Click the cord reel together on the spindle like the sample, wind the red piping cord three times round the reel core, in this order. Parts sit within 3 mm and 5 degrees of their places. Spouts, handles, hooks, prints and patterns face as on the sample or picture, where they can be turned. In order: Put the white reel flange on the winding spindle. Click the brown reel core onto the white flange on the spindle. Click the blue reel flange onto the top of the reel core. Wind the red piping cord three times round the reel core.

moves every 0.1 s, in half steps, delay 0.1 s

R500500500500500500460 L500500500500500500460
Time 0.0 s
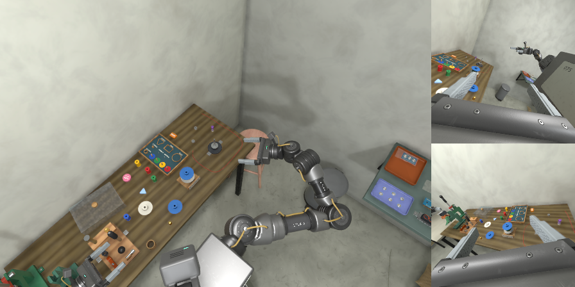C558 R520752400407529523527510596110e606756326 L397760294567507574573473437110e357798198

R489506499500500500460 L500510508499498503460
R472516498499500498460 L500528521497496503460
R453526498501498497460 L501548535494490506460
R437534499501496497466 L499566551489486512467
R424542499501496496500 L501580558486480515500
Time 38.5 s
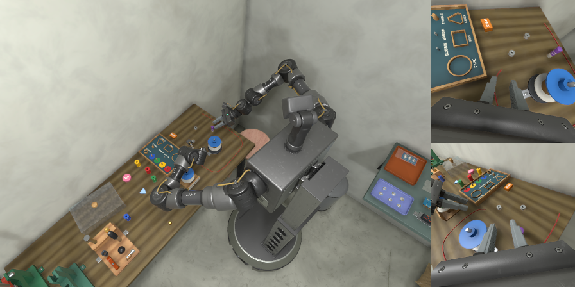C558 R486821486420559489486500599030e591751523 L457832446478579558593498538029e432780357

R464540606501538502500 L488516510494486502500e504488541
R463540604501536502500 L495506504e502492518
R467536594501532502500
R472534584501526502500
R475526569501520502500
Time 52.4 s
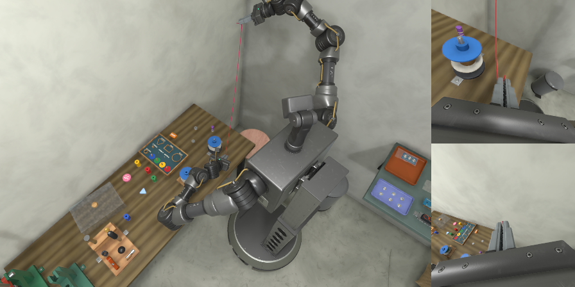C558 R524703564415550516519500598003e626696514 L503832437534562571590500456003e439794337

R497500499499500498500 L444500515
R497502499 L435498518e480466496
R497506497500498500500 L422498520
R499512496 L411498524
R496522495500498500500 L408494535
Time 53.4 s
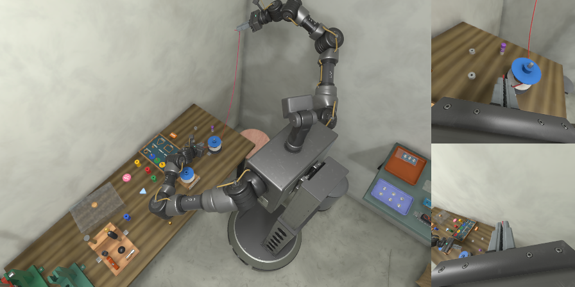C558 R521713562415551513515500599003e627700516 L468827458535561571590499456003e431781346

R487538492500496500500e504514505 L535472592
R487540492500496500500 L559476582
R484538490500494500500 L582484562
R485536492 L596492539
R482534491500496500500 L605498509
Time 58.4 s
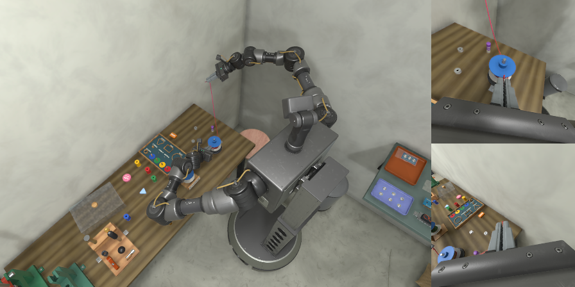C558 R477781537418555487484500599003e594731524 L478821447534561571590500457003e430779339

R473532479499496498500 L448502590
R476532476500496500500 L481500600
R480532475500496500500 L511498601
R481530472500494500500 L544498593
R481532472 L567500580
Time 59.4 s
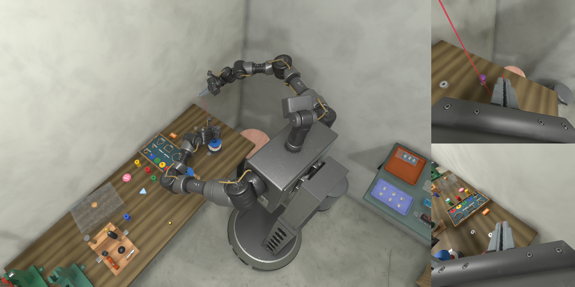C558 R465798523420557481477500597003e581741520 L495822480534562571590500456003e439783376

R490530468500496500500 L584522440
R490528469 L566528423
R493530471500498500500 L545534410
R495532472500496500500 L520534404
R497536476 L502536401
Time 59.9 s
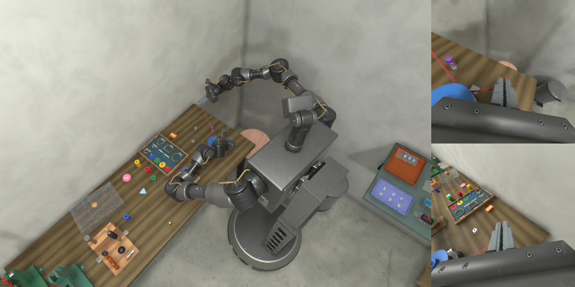C558 R463807515421557479474500597003e578746519 L513828462534562571590500456003e444794370

R496556480500498500500 L483534411
R495578485500498500500 L470536425
R497590490 L468534451e494498427
R497590497 L475534474
R496584501500500500500 L483530493
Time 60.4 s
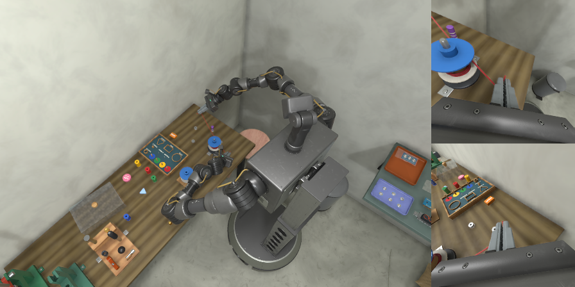C558 R462824511421557477472500596003e574757516 L507837443534562571590500456003e442798346

R499574503 L490528501
R499560504 L494522506
R499552503 L495518506
R499538503 L497512505
R498528501 L497510505
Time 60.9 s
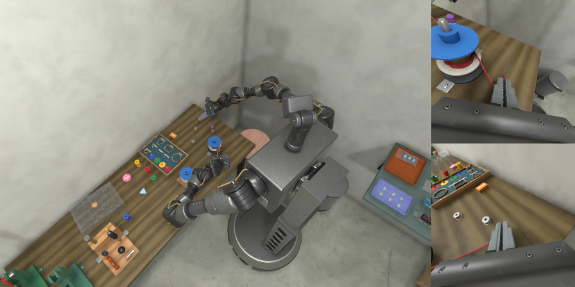C558 R461842512421557477472500596003e570769510 L505843444534562571590500456003e443800342

R501514502 L499506503
hold
hold
R500500500
hold
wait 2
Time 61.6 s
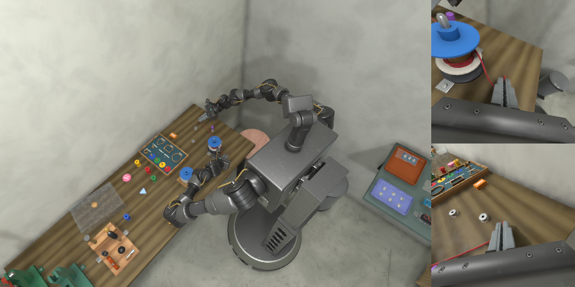C558 R461844512421557477472500596003e568772508 L505845444534562571590500456003e444800342

hold
R500498500500500500513 L500500500500500500513
hold
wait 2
R502498499 L500496500
R502484499 L499484498
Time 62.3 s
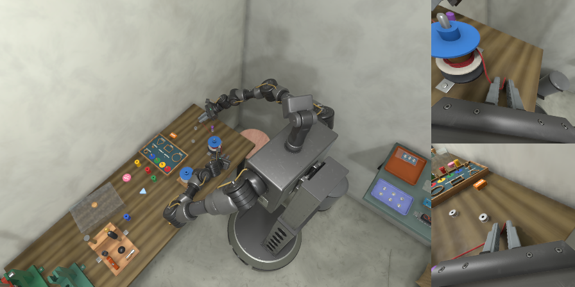C558 R461844512421557477472500596016e568772508 L505845444534562571590500456016e444800342

R505468503500500500540 L498468494500500500540
R517454507500500500540 L495454483500500500540
R532450509500498500530 L487450473500500500530
R543444512 L481446460
R552446513 L479448452
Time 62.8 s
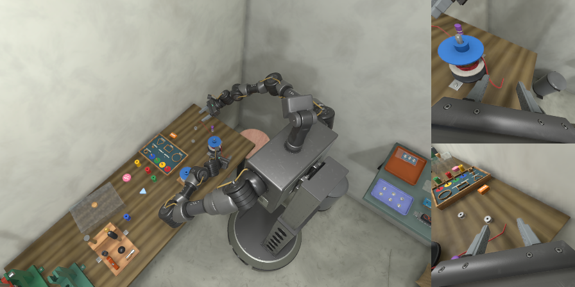C558 R466835514421557477472500596060e574766513 L503835440534562571590500456060e440795341

R550452514500500500500 L479452452
R543460512e545462524 L481462460
R533470511 L484470469
R524478509 L488478476
R512490505 L494488487
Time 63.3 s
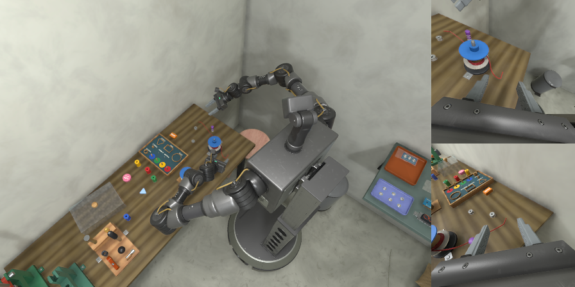C558 R477824517421557477472500596060e587756521 L498824429534562571590500456060e434784331

hold
R500500500
hold
hold
hold
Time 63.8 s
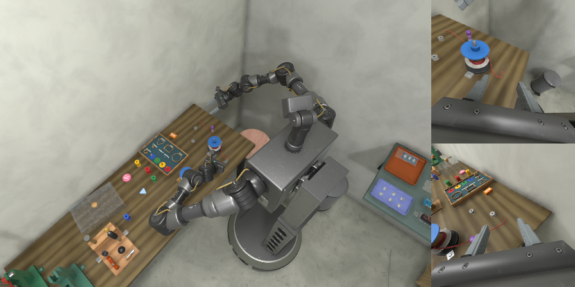C558 R478823517421557477472500596060e589755521 L497823428534562571590500456060e433783329

hold
hold
hold
hold
hold
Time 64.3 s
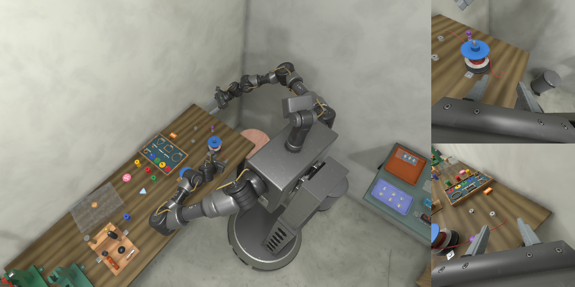C558 R478823517421557477472500596060e589755521 L497823428534562571590500456060e433783329

done
